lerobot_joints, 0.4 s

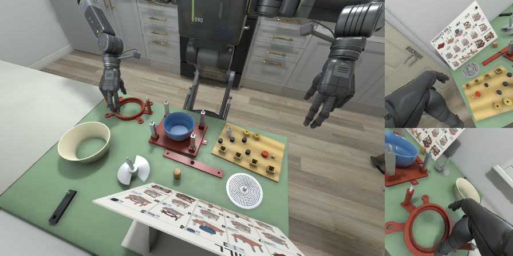R joints 98 71 -124 122 39 -39 61, 421 -277 58, 0 0 -100, 96 27 0, 96, tips 15 -12 123, 24 105 125, 6 106 126, -10 40 66, -22 39 60. L joints 109 91 -98 121 75 -65 33, 415 401 234, 0 0 -100, -100 1 0, 96, tips 15 12 123, 24 -105 124, 6 -106 126, -10 -40 66, -22 -39 60. Torso joints 272. Base. Camera 866 191 562, -62 -19 -76, -32 95 3
{"right_j1.pos": 98.4, "right_j2.pos": 70.9, "right_j3.pos": -124.4, "right_j4.pos": 121.8, "right_j5.pos": 39.1, "right_j6.pos": -39.2, "right_j7.pos": 61.1, "right_grip.pos": 100, "right_thumb_x.pos": 14.7, "right_thumb_y.pos": -12.5, "right_thumb_z.pos": 122.9, "right_index_x.pos": 23.8, "right_index_y.pos": 104.7, "right_index_z.pos": 124.7, "right_middle_x.pos": 6.4, "right_middle_y.pos": 106.2, "right_middle_z.pos": 125.6, "right_ring_x.pos": -9.9, "right_ring_y.pos": 39.7, "right_ring_z.pos": 66.3, "right_little_x.pos": -21.5, "right_little_y.pos": 38.9, "right_little_z.pos": 59.6, "left_j1.pos": 108.8, "left_j2.pos": 90.9, "left_j3.pos": -97.6, "left_j4.pos": 120.9, "left_j5.pos": 74.6, "left_j6.pos": -64.9, "left_j7.pos": 32.8, "left_grip.pos": 100, "left_thumb_x.pos": 14.7, "left_thumb_y.pos": 12.3, "left_thumb_z.pos": 122.9, "left_index_x.pos": 23.5, "left_index_y.pos": -105.3, "left_index_z.pos": 124.4, "left_middle_x.pos": 5.9, "left_middle_y.pos": -105.8, "left_middle_z.pos": 125.6, "left_ring_x.pos": -10.1, "left_ring_y.pos": -40.3, "left_ring_z.pos": 66.0, "left_little_x.pos": -21.6, "left_little_y.pos": -38.9, "left_little_z.pos": 59.5, "t1.pos": 271.9, "forward.pos": 0.0, "left.pos": 0.0, "turn_left.pos": 0.0}

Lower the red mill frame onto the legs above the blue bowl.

{"right_j1.pos": 98.8, "right_j2.pos": 73.2, "right_j3.pos": -123.1, "right_j4.pos": 121.1, "right_j5.pos": 44.5, "right_j6.pos": -37.5, "right_j7.pos": 52.8, "right_grip.pos": 87, "right_thumb_x.pos": 14.8, "right_thumb_y.pos": -1.7, "right_thumb_z.pos": 124.5, "right_index_x.pos": 23.8, "right_index_y.pos": 93.0, "right_index_z.pos": 125.4, "right_middle_x.pos": 6.4, "right_middle_y.pos": 95.3, "right_middle_z.pos": 125.1, "right_ring_x.pos": -9.9, "right_ring_y.pos": 39.8, "right_ring_z.pos": 66.2, "right_little_x.pos": -21.5, "right_little_y.pos": 39.5, "right_little_z.pos": 59.9, "left_j1.pos": 108.3, "left_j2.pos": 89.6, "left_j3.pos": -98.0, "left_j4.pos": 123.0, "left_j5.pos": 73.2, "left_j6.pos": -64.8, "left_j7.pos": 35.9, "left_grip.pos": 81, "left_thumb_x.pos": 14.7, "left_thumb_y.pos": -4.4, "left_thumb_z.pos": 124.1, "left_index_x.pos": 23.5, "left_index_y.pos": -93.4, "left_index_z.pos": 125.1, "left_middle_x.pos": 5.9, "left_middle_y.pos": -95.0, "left_middle_z.pos": 124.6, "left_ring_x.pos": -10.1, "left_ring_y.pos": -40.4, "left_ring_z.pos": 66.0, "left_little_x.pos": -21.3, "left_little_y.pos": -38.8, "left_little_z.pos": 59.6, "t1.pos": 272.5, "forward.pos": 0.1, "left.pos": 0.0, "turn_left.pos": 0.0}
